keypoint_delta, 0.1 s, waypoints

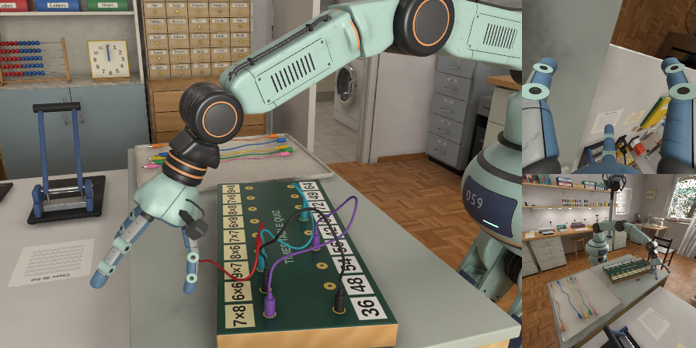R -181 365 555, -44 88 -16, -89 -46 -4, 142, tips 0 -82 147, 71 41 147, -71 41 146. Base. Camera 436, 0 37 93, 100 0 0

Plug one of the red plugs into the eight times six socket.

R501508500499500500499499500t500500500i500500500m500500500 B500500500
